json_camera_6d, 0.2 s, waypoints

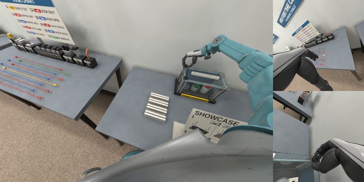R 383 -195 694, 0 62 79, -61 -62 49, 21, tips 15 29 124, 24 65 125, 6 66 125. L -480 -2 228, 0 62 79, 34 74 -58, 96, tips 15 12 123, 21 -106 124, 4 -106 125. Base. Head -20 52. Camera 1391, 0 -62 -79
{"right": {"position": [0.383, -0.195, 0.694], "rotation": [-0.794, 0.478, -0.375, -0.608, -0.625, 0.490], "gripper": 0.021, "thumb": [0.015, 0.029, 0.124], "index": [0.024, 0.065, 0.125], "middle": [0.006, 0.066, 0.125]}, "left": {"position": [-0.480, -0.002, 0.228], "rotation": [0.941, -0.269, 0.207, 0.339, 0.739, -0.581], "gripper": 0.096, "thumb": [0.015, 0.012, 0.123], "index": [0.021, -0.106, 0.124], "middle": [0.004, -0.106, 0.125]}, "base": [0.000, 0.000, 0.000], "head": [-0.347, 0.906]}

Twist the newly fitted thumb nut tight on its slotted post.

{"right": {"position": [0.384, -0.195, 0.693], "rotation": [-0.905, 0.334, -0.262, -0.425, -0.713, 0.558], "gripper": 0.005, "thumb": [0.016, 0.040, 0.121], "index": [0.023, 0.059, 0.123], "middle": [0.006, 0.060, 0.123]}, "left": {"position": [-0.479, -0.002, 0.227], "rotation": [0.941, -0.269, 0.208, 0.339, 0.740, -0.581], "gripper": 0.096, "thumb": [0.015, 0.012, 0.123], "index": [0.021, -0.106, 0.124], "middle": [0.004, -0.106, 0.125]}, "base": [0.000, 0.000, 0.000], "head": [-0.346, 0.906]}
